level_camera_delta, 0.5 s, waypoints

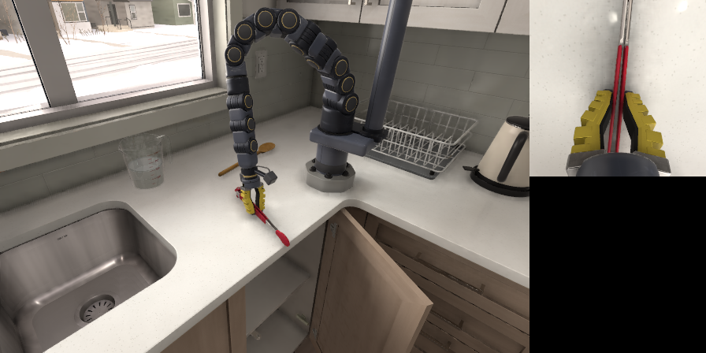R -17 503 675, 15 96 -24, -85 0 -52, 6. Camera 1441, 1 51 86, 100 -2 0

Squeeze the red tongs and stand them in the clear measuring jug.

R467432495519498513501
